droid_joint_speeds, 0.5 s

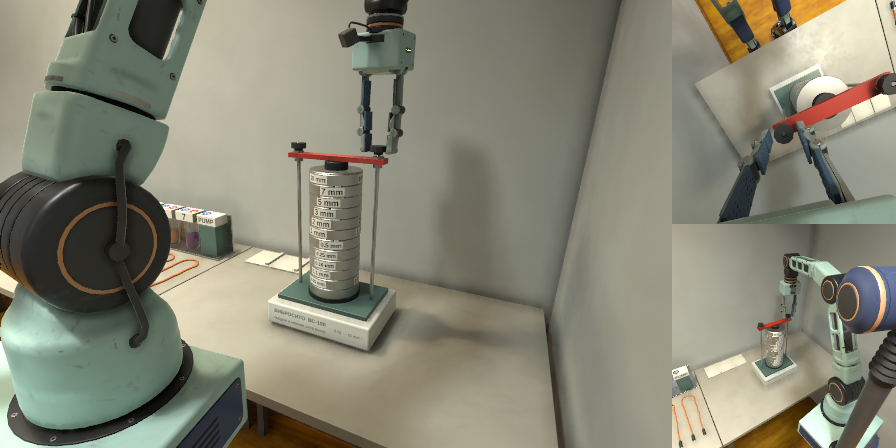R joints 14 20 -2 75 1 84 1, 518 -140 404, 0 0 -100, 30 96 0, 43. Torso joints 344. Base. Camera -173 -297 465, 90 31 -31, 33 -94 2

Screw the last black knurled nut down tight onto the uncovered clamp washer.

[0.21, 0.00, 0.29, 0.01, -0.10, -0.01, -1.90, 0.69, 0.000, 0.000, 0.000, 0.000]
